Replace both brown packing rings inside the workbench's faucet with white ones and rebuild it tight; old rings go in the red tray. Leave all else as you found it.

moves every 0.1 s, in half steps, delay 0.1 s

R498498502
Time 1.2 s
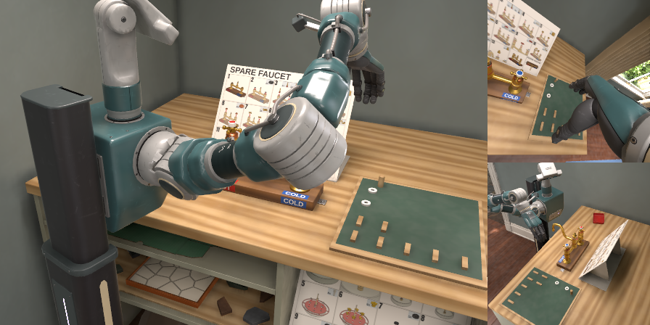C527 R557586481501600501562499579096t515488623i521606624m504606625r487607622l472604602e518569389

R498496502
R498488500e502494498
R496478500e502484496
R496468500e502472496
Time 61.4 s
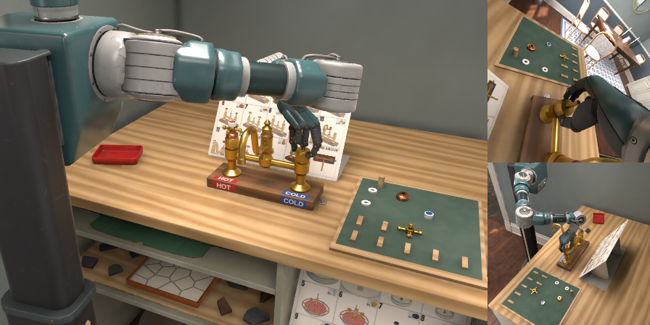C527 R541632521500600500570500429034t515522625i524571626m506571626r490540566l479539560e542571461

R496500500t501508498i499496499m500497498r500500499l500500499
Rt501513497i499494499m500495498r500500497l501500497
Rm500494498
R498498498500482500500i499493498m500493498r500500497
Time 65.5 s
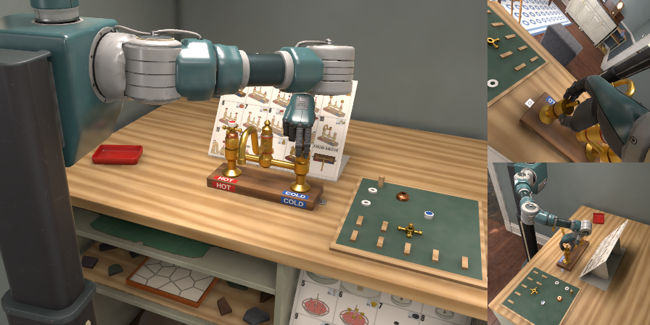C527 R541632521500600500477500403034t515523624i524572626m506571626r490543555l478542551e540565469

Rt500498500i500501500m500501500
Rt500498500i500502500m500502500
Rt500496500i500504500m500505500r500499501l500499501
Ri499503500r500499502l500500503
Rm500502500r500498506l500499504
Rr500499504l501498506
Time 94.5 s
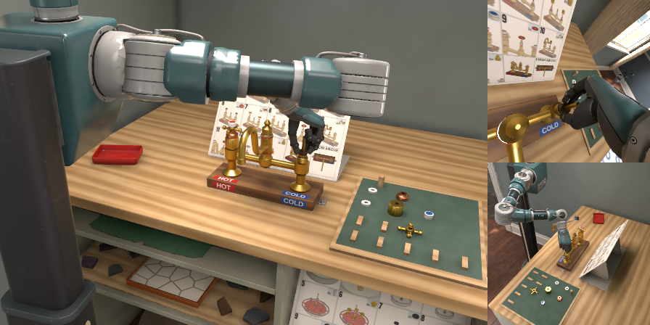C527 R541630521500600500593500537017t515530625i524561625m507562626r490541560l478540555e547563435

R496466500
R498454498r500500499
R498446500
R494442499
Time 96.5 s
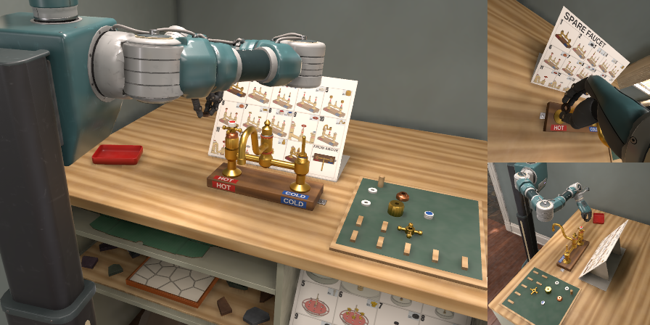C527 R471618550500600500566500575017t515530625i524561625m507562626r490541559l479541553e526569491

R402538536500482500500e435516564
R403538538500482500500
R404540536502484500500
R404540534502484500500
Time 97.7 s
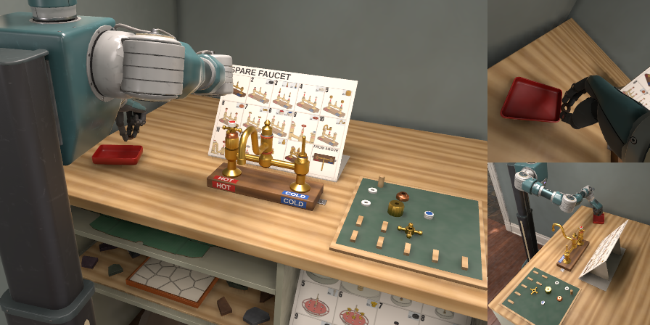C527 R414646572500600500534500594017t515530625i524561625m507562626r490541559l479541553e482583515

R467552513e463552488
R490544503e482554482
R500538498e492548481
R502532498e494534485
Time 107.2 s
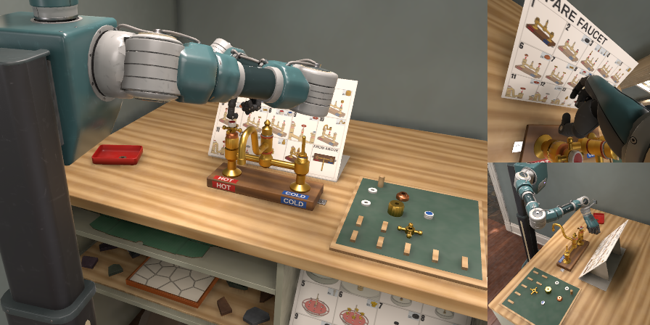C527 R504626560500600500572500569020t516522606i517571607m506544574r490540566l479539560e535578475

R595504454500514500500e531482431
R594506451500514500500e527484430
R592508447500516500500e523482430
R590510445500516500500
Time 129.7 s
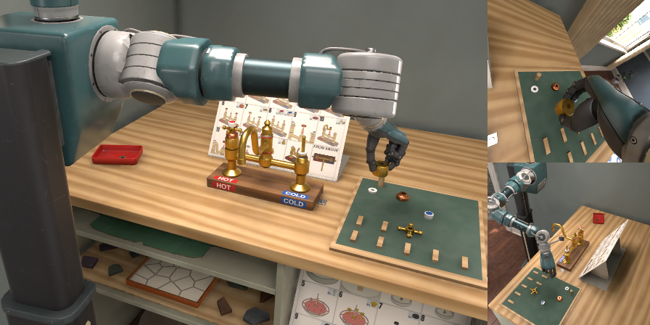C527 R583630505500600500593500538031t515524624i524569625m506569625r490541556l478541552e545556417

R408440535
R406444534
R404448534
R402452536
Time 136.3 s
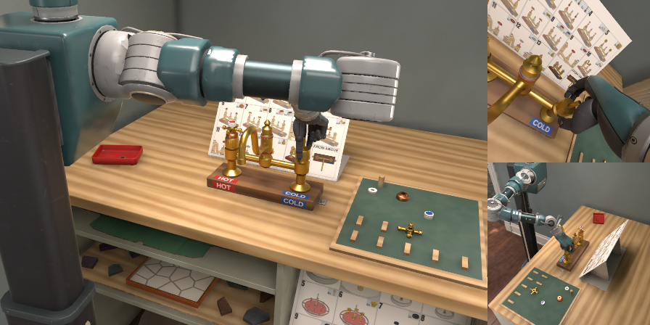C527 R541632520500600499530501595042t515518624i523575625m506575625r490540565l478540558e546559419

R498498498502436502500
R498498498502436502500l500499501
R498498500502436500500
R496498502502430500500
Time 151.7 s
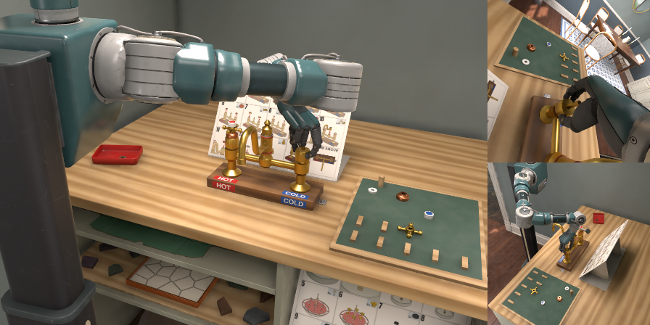C527 R541632521500600500570500429031t516523624i524569625m506569625r490543556l478542551e543570461

Rt501509498i499497499m500496499
Rt500503500i500499500m500499500
Rt500499500i500500499m500500499
Rt500499500i500501500m500501500
Rt500499500i500502500m500502500
Rt500498500i500502500m500502500
Rt500497500i500503500m500503500
hold
Ri500502500m500502500r500500503l500499501
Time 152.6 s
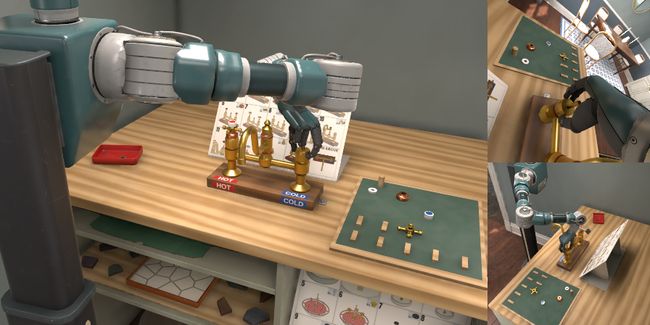C527 R541632520500600500570500429040t515519624i524573625m506574625r490543556l478542551e543570461

Rr500499504l501498505
R498498498500490500500i500501500m500501500r500496505l500499504
R498498498502450500500r500498505l500499503
R498498498502412500500r500500504l501498503
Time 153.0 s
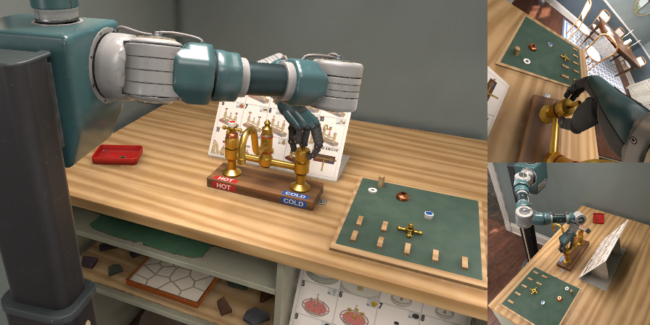C527 R541632521500600500575500434041t515518624i524574625m506575625r490540561l478540555e543570461

R496498496500394500500r500501503e517476431
R496498498500390500500r500500502l501499502
R496498500502390500500r500500502l500500501
R496500500502390502500r500499501
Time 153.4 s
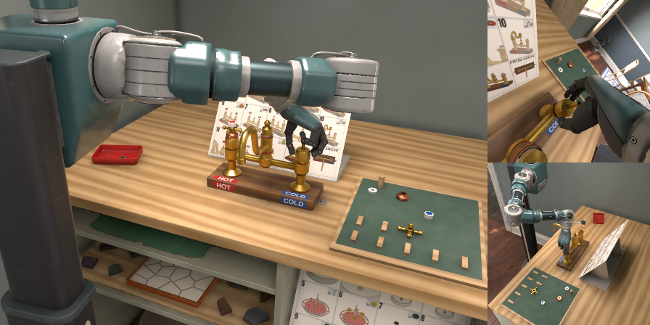C527 R541632520500600500600500505042t515518624i524575625m506575625r490541565l479538558e546566447

R496500498500390502500l500501501
R496498498502392500500
R496498498502402500500l500501501
R498500498502412502500
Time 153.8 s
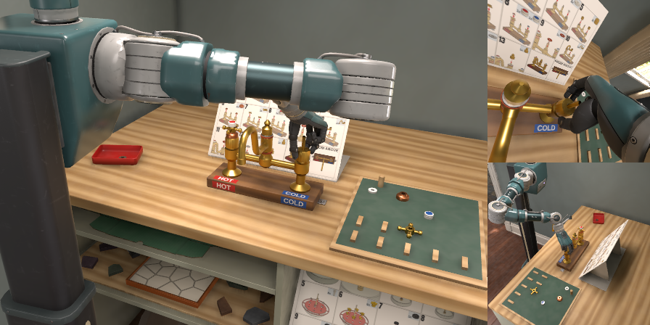C527 R541632520501600499560501580042t515518624i524575625m506575625r490540566l479539559e546561423

R498498500502420502500
R500498500502428502500
R500498500502434502500
R500498500502436502500
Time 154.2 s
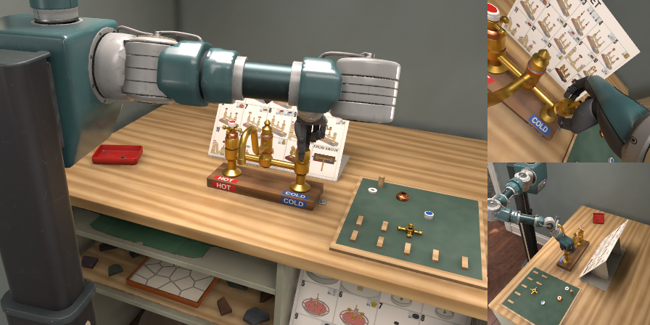C527 R541633520500600499509501600042t515518624i524575625m506575625r490540566l479539559e545559418

R498498500502436502500
R498498500502436500500
R498498500502434500500
R496498500500424502500
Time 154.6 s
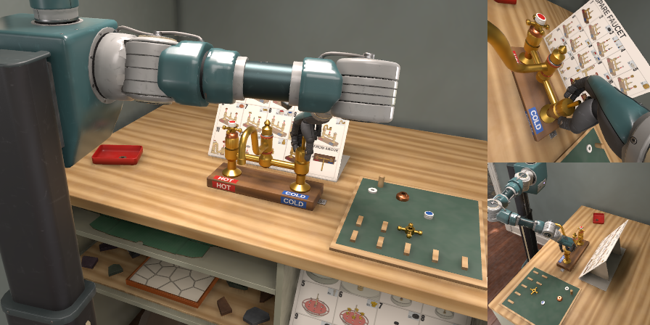C527 R542633520500600500463500593042t515518624i524575625m506575625r490540566l479539559e546560422

R496498500500412502500
R496496500502404500500e508514573
R496498500502396500500
R498496500500390500500
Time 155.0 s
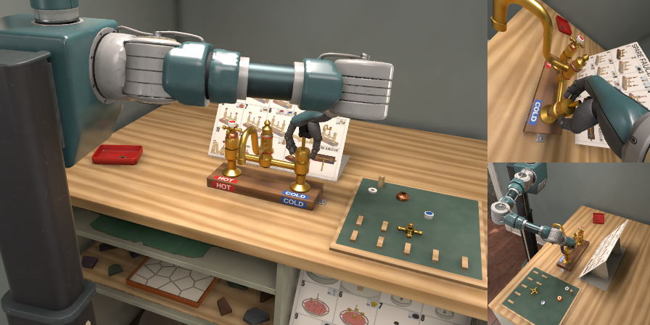C527 R541632521500600501412500548042t515518624i524575625m506575625r490540566l479539559e547563436

R496498498498390500500e493516608
R498498498498390500500
R498498498500390500500
R498498498498388500500e477504586
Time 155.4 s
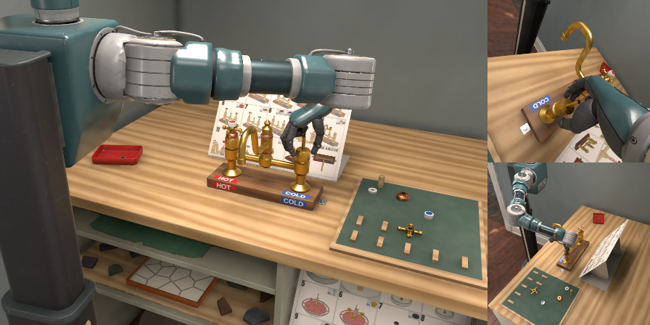C527 R541632521499600501405499469042t515518624i524575625m506575625r490540566l479539559e545566456

R498498498498388498500
R498498498498390498500
R498500498498390498500e484492539
R498498498498410498500
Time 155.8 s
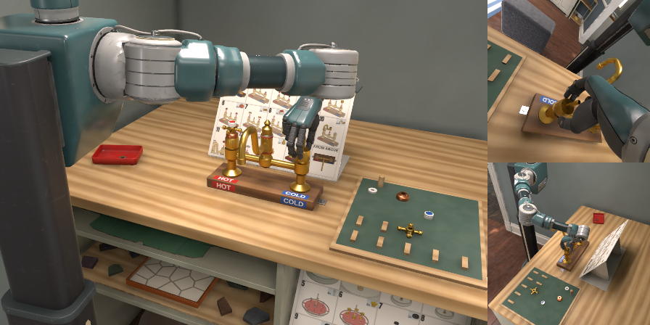C527 R541632521499600500457500410042t515518624i524575625m506575625r490540566l479539559e541565468

R498498498498452498500
R500500498500486498500
hold
hold
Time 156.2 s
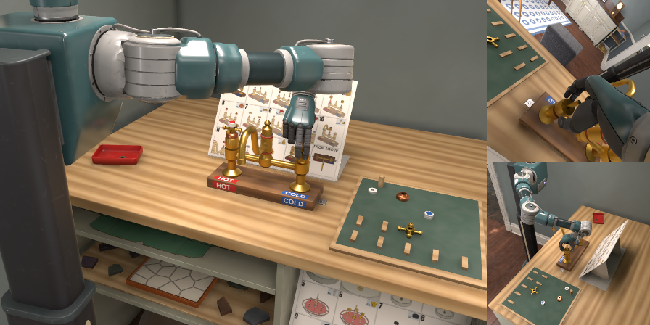C527 R541632520499600500477500403042t515518624i524575625m506575625r490540566l479539559e540565469

hold
Rt500503500i500499500m500498500
Rt500505500i500496500m500495500
R496498498t500505500
Rt500505500i500496500m500495500
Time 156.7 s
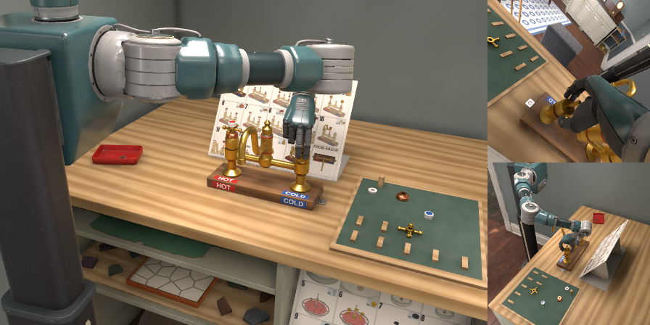C527 R541632521500600500477500403036t515521624i524572625m506572625r490540566l479539559e540565469

Rt500499500i500496500m500495500
Rt500499500m501500500
Rt500506499i499499500m500498499
Rt501515497i499497499m500495498r500501498l500500498
R498498500500504500500t501520495i499494498m499492497r500500497l501500497
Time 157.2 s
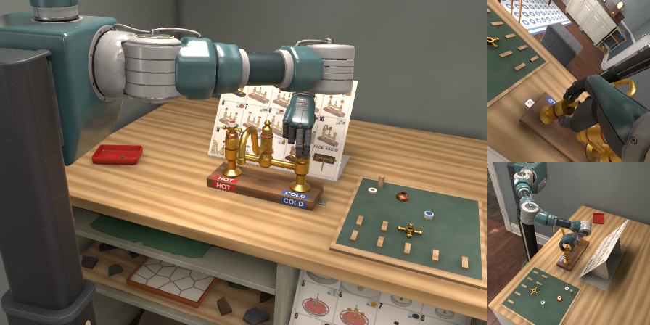C527 R541632520500600500477500403033t515522625i524570625m507570625r490540566l479539559e540565469

R498498498500540498500i499493498r500500497
R496498498500582498500i499492499m500491497r500500497l501501497
R496498498500606500500m500490497r500500497e511506473
R496498498500610500500r500500497l500500498
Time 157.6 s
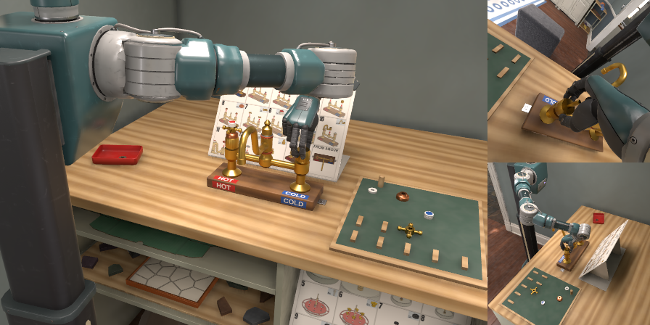C527 R541632520500600500433500426031t515524624i524569625m507570625r490540561l479540555e542566465

R496498498502610498500t502517496r500500497l500500498
R496500498502610498500
R496500498500610500500r500501498l500501498e517492413
R496500500500608500500
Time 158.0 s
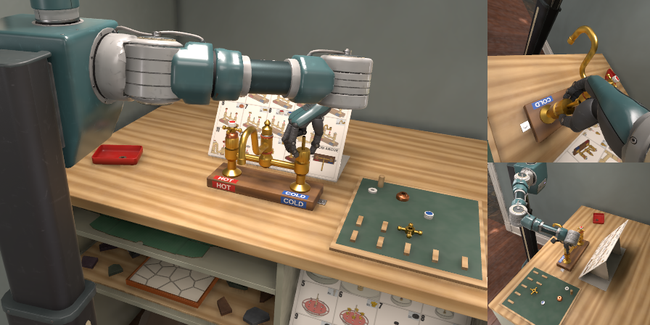C527 R541632520500600500401500488031t515524624i524569625m507570625r491540559l479540553e545566454

R496500500500608498500
R496500498502610498500i499493498m499491497r499501499l500501499
R496500498502604498500
R496500500500596500500
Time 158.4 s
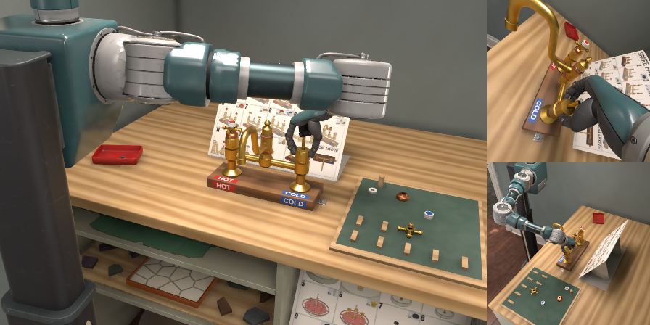C527 R541632520500600500422500563031t515524624i524569625m506569625r490541557l478541552e547563434

R498502500500586500500r500501499
R498502500500576498500
R496500500500568498500
R496500498500564498500
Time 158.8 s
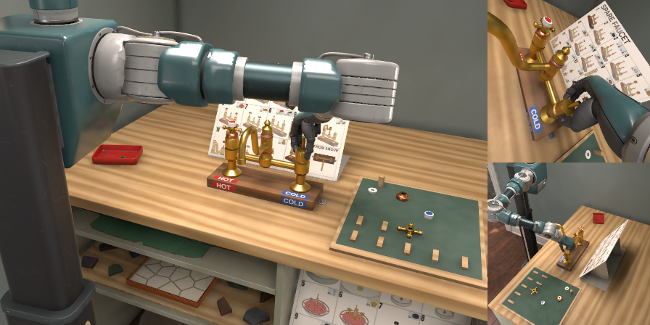C527 R541632520500600500477501597031t515523624i524569625m506569625r490542556l478542551e546560420

R498500498500564500500
R498502498500566500500t501513497i499496499m500494498r500501499
R498500498500566500500t502515497i499495499m500493498
R496500500498572498500t502517496i499494499m500492498
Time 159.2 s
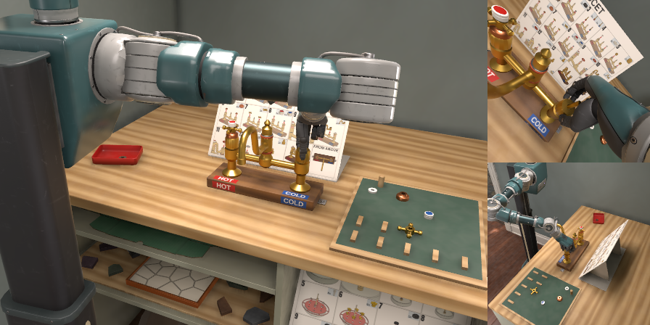C527 R541632520500600500518500598031t515524624i524569625m506570625r490543556l478542551e545559418

R498500500498580498500t502517496i499493499
R498500500500588498500i499492498m500491497
R498500500500598498500e509514567
R498500500500606498500
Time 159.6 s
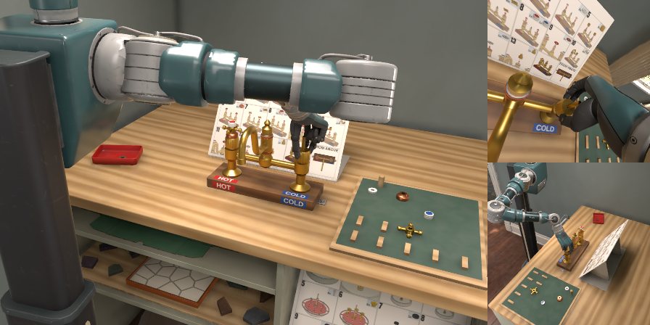C527 R541632520500600500577500564031t515524624i524569625m506570625r490543556l478542551e547562428

R500500498498610500500e502520599
R498500498498610500500
R498498498498610500500
R498500498498612500500e484518593
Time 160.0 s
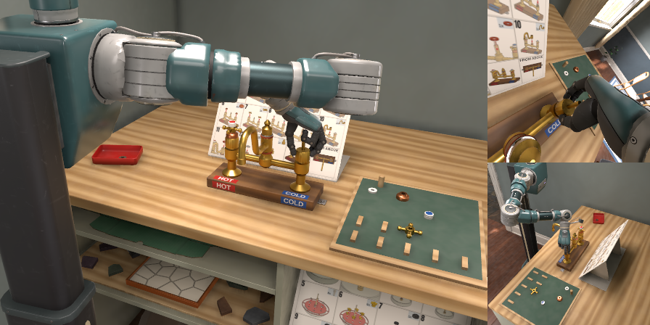C527 R541633521500600501600500499031t515524624i524569625m506570625r490543556l478542551e547566443

R498498498496612500500
R498498498496600500500
R496498498498562500500
hold
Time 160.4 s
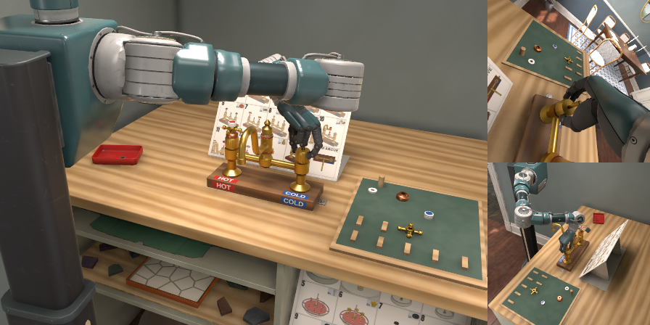C527 R541633521500600500571500429031t514524624i524569625m506570625r490543556l478542551e543570461

Rt503512497i499496499m499494498
hold
Rt501510498i499497499m500495499
Rt499503500i500499500m500499500
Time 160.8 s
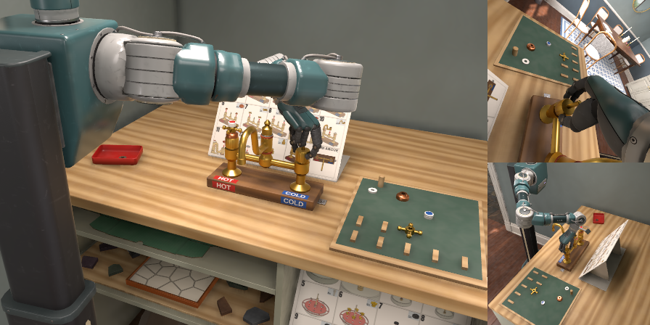C527 R541633521500600500570500429031t516523624i524569625m506570625r490543556l478542551e543571461

Rt499500500i501500500m501500500
Rt499499500i500501500m500501500
Rt499498500i500501500m500502500
Rt499498500i500502500m500503500
Rt500496500i500503500m500504500
Rr500499501l500499501
Rt500498500i500502500r500499502l500498504
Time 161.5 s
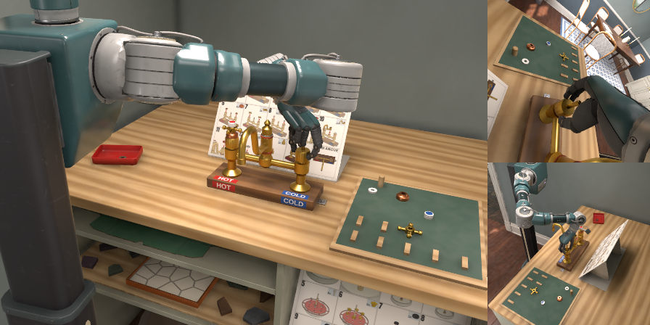C527 R541633520500600500570500429041t515518625i524573625m506575625r490543556l478541551e543570461

Rr500498506l500499503
R498500498500490500500i500501500r500499504l501499505
R498500498500452500500t500501500r500497504l501499504
R498498498500412500500r500498503l501499504
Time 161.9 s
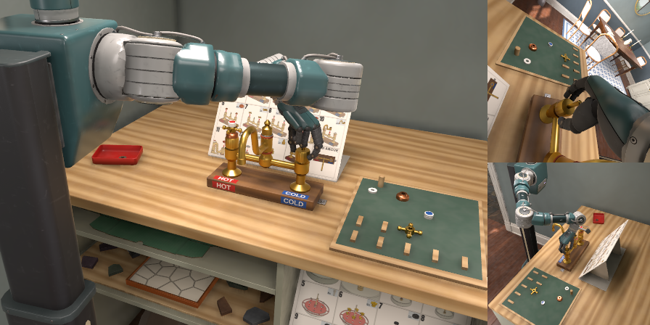C527 R541633521500600500575500434043t515517625i524574625m506575625r490541561l479540556e543570461

R496498498502394500500r500499503l500500502e520472426
R496498498502390502500l500500502
R496498498500390502500
R496498498500390500500r500501501
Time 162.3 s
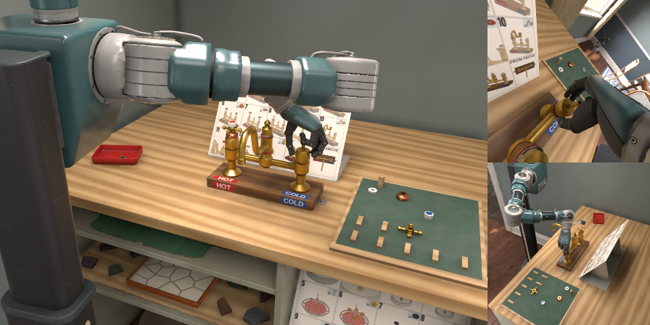C527 R541633520499600500600501505042t515518625i524575625m506575625r490539564l479539559e546566447

R496498500502390500500r500501501
R496500500502392502500r500501501
R496498498502400502500
R498498498502410502500r500500501
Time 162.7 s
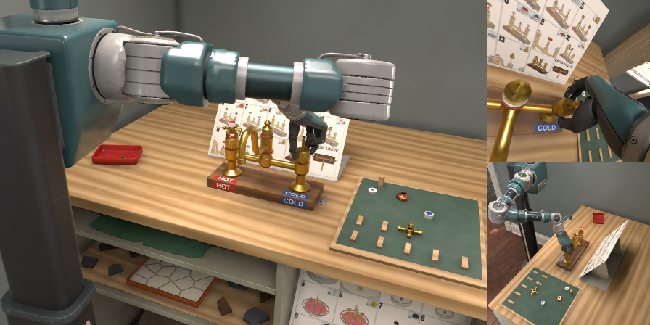C527 R541633520500600498560501580042t515518625i524575625m506575625r490540565l479539560e546561424

R498498500504420502500
R500498500504428502500
R500496500502434502500
R500498500502436502500
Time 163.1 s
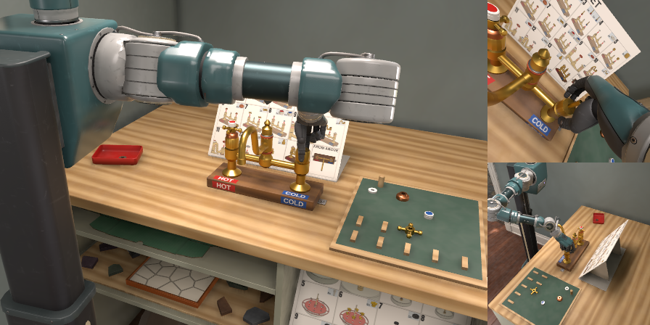C527 R541633520500600499508501600042t515518625i524575625m506575625r490540566l479539560e545559418

R498498500502436502500
R498498500502436500500
R496498500502434500500
R496498500500426500500
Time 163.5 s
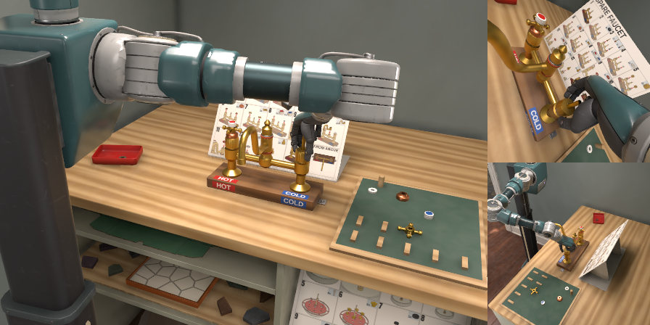C527 R541633520500600500462500593042t515518625i524575625m506575625r490540566l479539560e546560422

R496496500500414500500
R496498500502402502500e508510573
R498498500502396502500
R500494500500392500500
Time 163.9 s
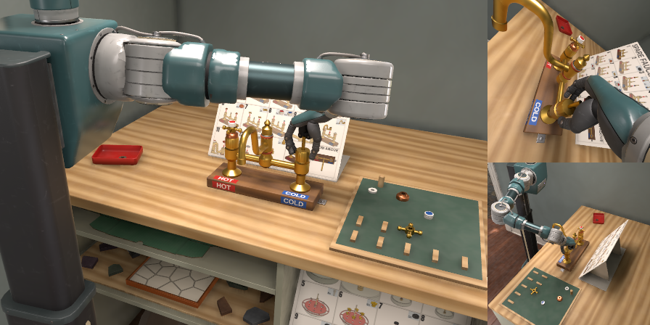C527 R541633521500600501412499548042t515518625i524575625m506575625r490540566l479539560e547563436

R496498498498390500500
R496498498500388500500
R498500498500388500500
R498500498498390498500e478502590
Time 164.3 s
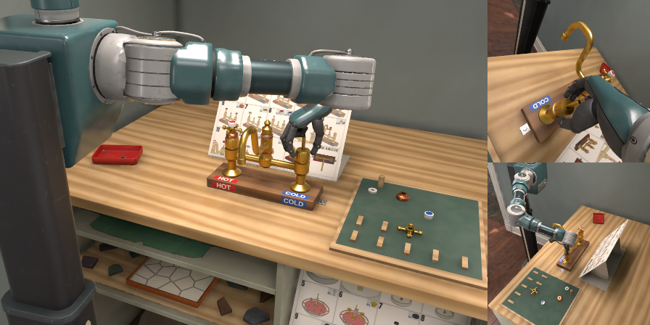C527 R541633521499600501405499469042t515518625i524575625m506575625r490540566l479539560e545567456

R498498498498390498500
R498496498498388498500
R498498496498388498500
R500498498498410498500e489490525
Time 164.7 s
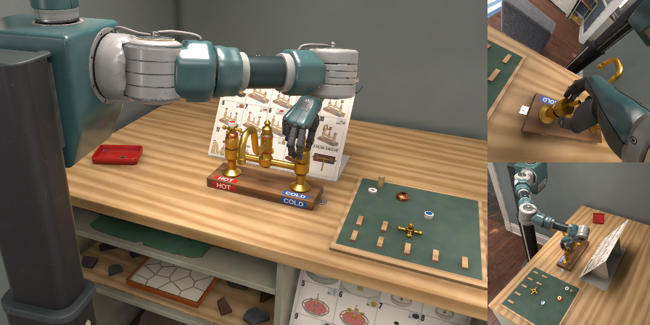C527 R541633521499600500449500414042t515518625i524575625m506575625r490540566l479539560e542566466

R500498498498452498500
hold
hold
hold
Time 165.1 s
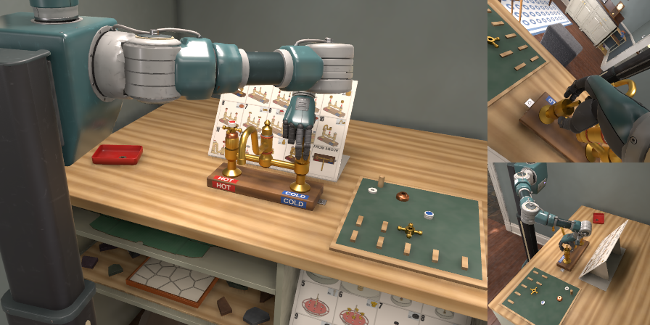C527 R541633520499600499478499403042t515518625i524575625m506575625r490540566l479539560e540565469

hold
Rt500503500i499498501m500497500
Rt500506500i499496500m500495500
Ri500495500m500495500
Rt500505500i500494500m500495500
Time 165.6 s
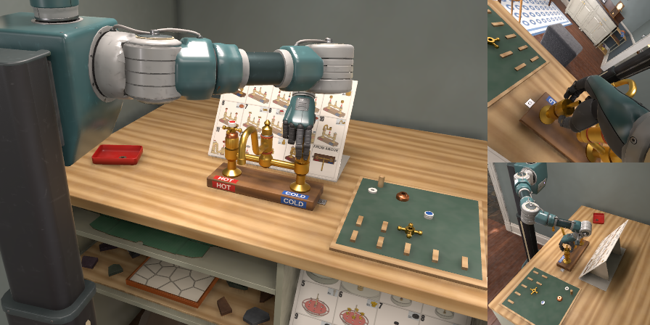C527 R541633520499600499477499403035t515522625i523572625m506572625r490540566l479539560e540565469

Rt500500499i500495500m500497500
Rt500507498i500498499m500497498
Rt502522494i499492497m500491496r500500498l500500498
Rt503535488i498486495m499485494r500500497l501500497
R496498498502504498500t504537486i498483495m499483494
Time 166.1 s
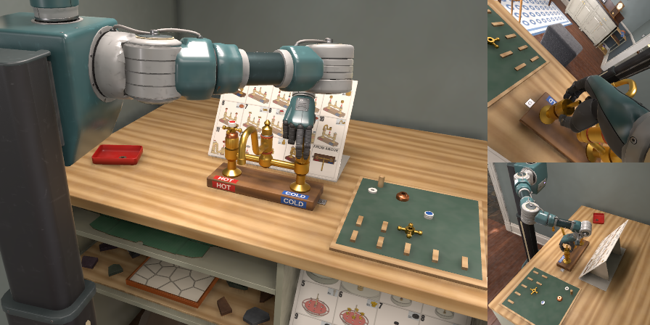C527 R541633521499600499477499403030t515524624i524569625m506570625r490540564l479539558e540565469

R496498498502536498500r500500497l501501497
R496498498500574500500r500500497
R496498498500594500500l500500498
R496500498500598500500t504533488m500484494r500500497l500500498e512504461
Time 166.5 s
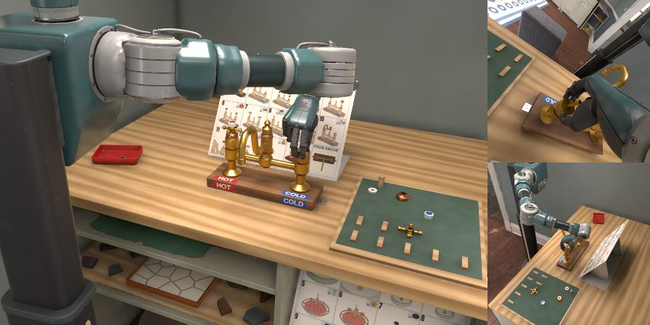C527 R541633521500600500437500422030t515525624i524569625m506569625r491540561l479540555e541566466

R496500498500600500500t504533487l500500498
R496500498500600498500t504535486i497483495m499483493r500501497l500501498
R496500498500598498500l500501498
R496500498502598498500e517488419
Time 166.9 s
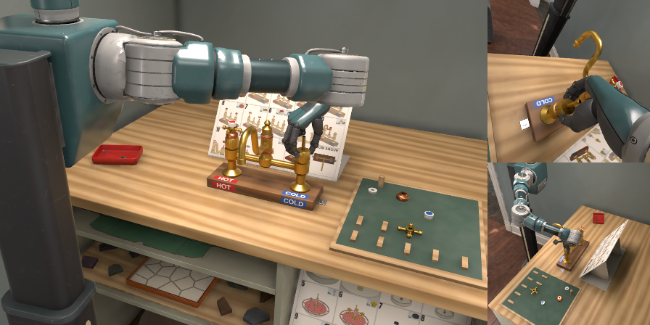C527 R541633520500600499401500484029t515525624i523569625m505569625r491541558l479540553e545566453

R496500498502598500500r499501499l500501499
R496500500502598500500
R496500500500598498500
R496500500500598498500r500501499l500501499
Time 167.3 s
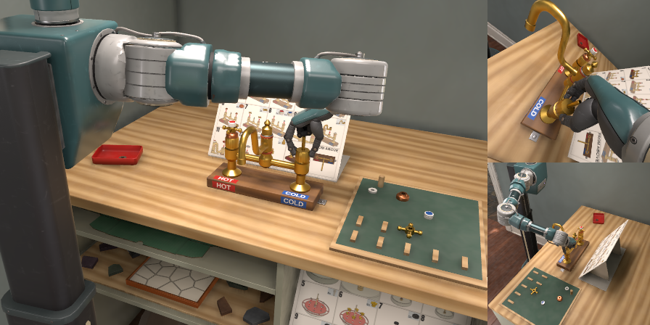C527 R541633520500600499416500554029t515525624i523569625m505569625r490541557l478541552e547563434

R496500500500592500500t504532489i499484496m501486495
R496500500502586500500t504535486i498483495m501484494r500501499
R496502500500580498500t504532488i498484496m500486495r500501499
R496502500500572498500t504536486i498483495m499484494
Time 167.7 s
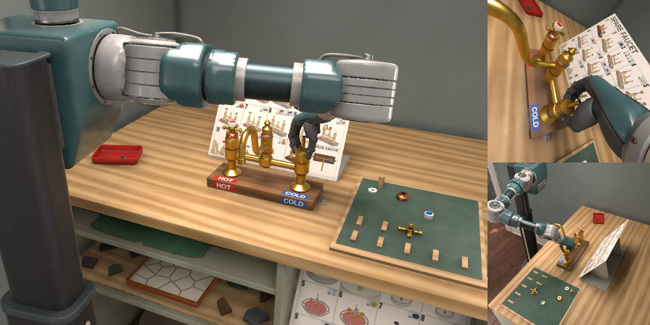C527 R541633520500600500465500594030t515524624i523569625m507569625r490542556l478542551e546561421

R496502500500566498500
R496502500500564500500
R496502500498564500500
R496502500498564500500
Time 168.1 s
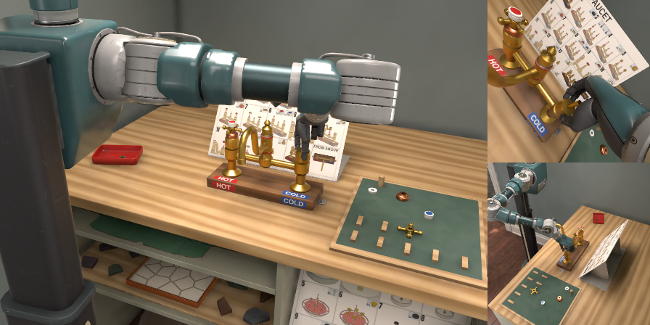C527 R541633520499600500512500599029t514525624i524569625m506569625r490543556l478542551e545560418

R498500500498562498500
R498500500500556498500
R498500500500552498500
R500500500498552498500
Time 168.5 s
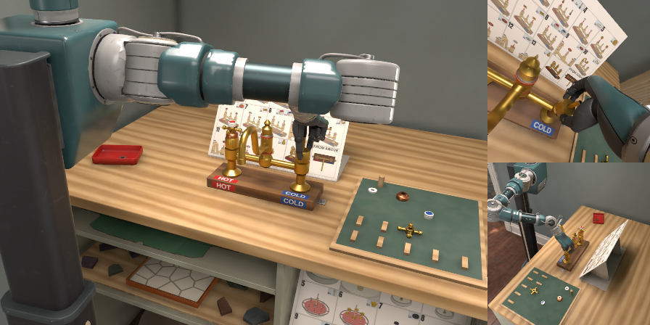C527 R541633520500600501551499586029t513525624i524568625m506570625r490543556l478542551e546561421

R500500500498552498500t507535486
R500500498498550500500e506506537
R500500498498550500500
R500500498498550500500t507534487i497484495
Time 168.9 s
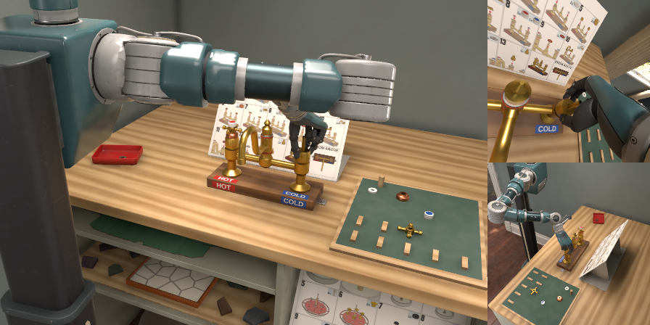C527 R541633521499600501575500566029t514525624i524568625m506570625r490543556l478542551e547562426

R498500498498550498500t506527491i497488497m499487496
R498500498498550498500t506531489i497486496m499485495
R498500498498550500500t506534487i498484495m500484494
R498500498498550500500t506536486i498483495m500483494e499504548
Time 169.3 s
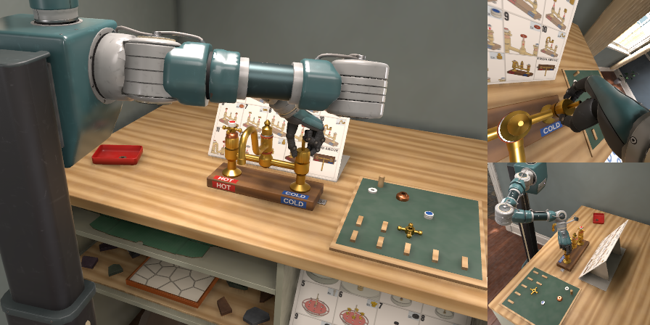C527 R541633521500600500595500530030t514525624i524569625m506570625r490543556l478542551e547565438

R498500498498548500500
R498498498500548500500
R498498496500550500500m499483493
R498500496498550500500
